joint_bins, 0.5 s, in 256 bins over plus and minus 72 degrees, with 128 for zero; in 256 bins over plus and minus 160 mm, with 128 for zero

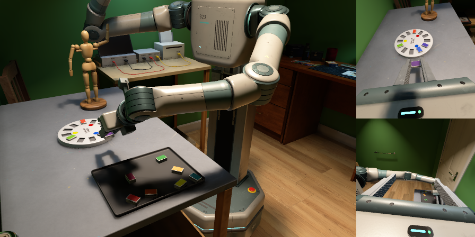R joints 69 49 -11 137 -72 67 25, 411 -117 530, 28 93 -22, 95 -31 -10, 128. L joints 71 22 -72 60 -62 70 -75, 722 7 81, -13 -77 -63, -98 17 0, 31. Torso joints 694. Base. Camera 1177 674 495, -70 -58 -42, -64 77 1

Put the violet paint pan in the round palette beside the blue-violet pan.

128 128 128 128 128 128 128 255 126 118 124 139 123 122 136 49 128 128 128 128
